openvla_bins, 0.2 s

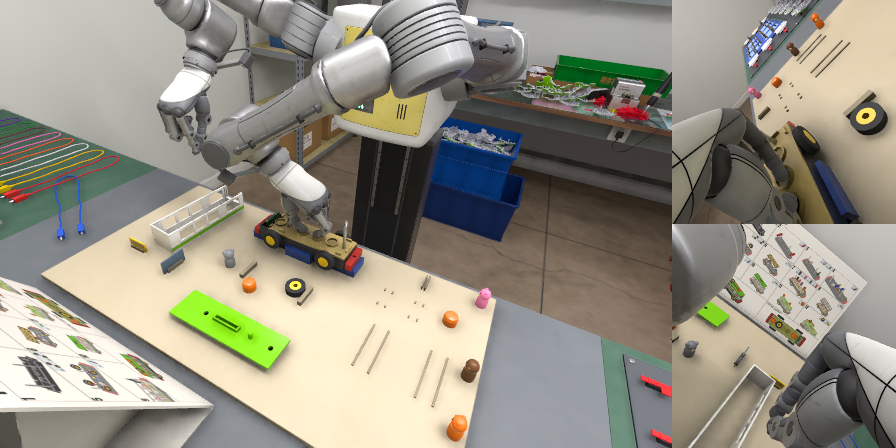R -290 -158 725, -6 80 60, -47 50 -73, 0, tips 17 40 134, 20 52 135, 7 47 73, -11 45 65. L -52 18 721, 8 71 70, -89 -27 38, 5, tips 17 -36 123, 18 -66 124, 7 -47 72, -11 -41 65. Base. Camera 505, 6 -80 -59

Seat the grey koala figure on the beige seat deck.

128 128 128 128 128 128 0 128 128 128 128 128 128 128 128 128 128 128 128 128 128 128 128 128 128 12 128 128 128 128 128 128 128 128 129 128 128 129 128 128 128
